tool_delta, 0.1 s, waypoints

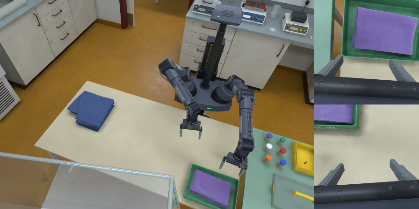R 277 1244 758, 6 96 -28, -97 12 20, 110. L 509 1276 539, -15 95 -27, -94 -5 35, 110. Base. Camera 1410, 4 77 63, 100 -5 0

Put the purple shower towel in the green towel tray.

R478532476502502500500 L470500456499500500500 B500501500
